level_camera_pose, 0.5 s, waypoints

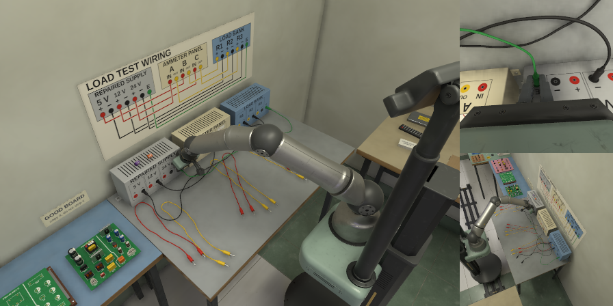R -225 1009 1012, -37 87 34, -68 0 -73, 10. Base. Camera 1868, -1 67 74, 100 1 0
R444752503463587534432500427010 B500500500

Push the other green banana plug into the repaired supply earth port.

R444752503463587534432500427025
